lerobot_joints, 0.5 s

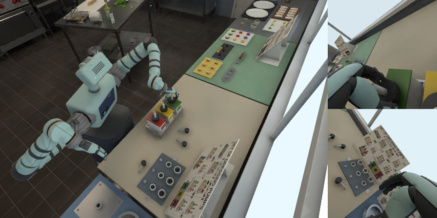R joints 136 125 -73 127 148 -117 74, 337 -377 300, 0 0 -100, 100 -1 0, 57, tips 12 5 104, 20 74 105, 5 74 105. L joints 133 62 -106 118 114 -102 148, 512 165 138, -1 0 -100, -80 -60 1, 41, tips 13 -12 105, 21 -65 105, 5 -66 105. Torso joints 168. Base. Camera 768 -604 1019, -25 59 -77, 95 31 -7
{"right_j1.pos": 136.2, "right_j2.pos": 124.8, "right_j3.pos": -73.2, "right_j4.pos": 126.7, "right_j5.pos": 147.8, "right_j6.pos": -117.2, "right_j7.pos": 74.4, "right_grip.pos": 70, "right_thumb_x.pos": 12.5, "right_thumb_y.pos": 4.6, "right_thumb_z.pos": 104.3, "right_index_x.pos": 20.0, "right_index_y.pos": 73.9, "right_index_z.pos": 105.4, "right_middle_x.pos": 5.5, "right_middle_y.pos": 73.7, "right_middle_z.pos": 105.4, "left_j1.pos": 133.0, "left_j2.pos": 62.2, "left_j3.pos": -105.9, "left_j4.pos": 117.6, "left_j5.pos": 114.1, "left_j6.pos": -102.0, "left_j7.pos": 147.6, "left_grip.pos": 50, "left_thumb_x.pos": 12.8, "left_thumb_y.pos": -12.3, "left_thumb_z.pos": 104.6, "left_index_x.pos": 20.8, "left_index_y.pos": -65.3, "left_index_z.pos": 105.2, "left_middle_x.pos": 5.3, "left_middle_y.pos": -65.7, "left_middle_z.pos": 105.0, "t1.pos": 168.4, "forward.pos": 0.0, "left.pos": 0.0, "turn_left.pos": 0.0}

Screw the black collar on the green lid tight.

{"right_j1.pos": 136.2, "right_j2.pos": 124.9, "right_j3.pos": -73.2, "right_j4.pos": 126.6, "right_j5.pos": 147.8, "right_j6.pos": -117.2, "right_j7.pos": 74.3, "right_grip.pos": 71, "right_thumb_x.pos": 11.9, "right_thumb_y.pos": 4.2, "right_thumb_z.pos": 104.9, "right_index_x.pos": 20.0, "right_index_y.pos": 74.0, "right_index_z.pos": 105.4, "right_middle_x.pos": 5.4, "right_middle_y.pos": 73.6, "right_middle_z.pos": 105.4, "left_j1.pos": 113.4, "left_j2.pos": 80.7, "left_j3.pos": -86.4, "left_j4.pos": 122.9, "left_j5.pos": 98.6, "left_j6.pos": -68.4, "left_j7.pos": 72.3, "left_grip.pos": 32, "left_thumb_x.pos": 16.2, "left_thumb_y.pos": -52.2, "left_thumb_z.pos": 90.3, "left_index_x.pos": 18.1, "left_index_y.pos": -44.3, "left_index_z.pos": 100.3, "left_middle_x.pos": 4.9, "left_middle_y.pos": -45.3, "left_middle_z.pos": 98.1, "t1.pos": 168.3, "forward.pos": 0.0, "left.pos": 0.1, "turn_left.pos": 0.0}
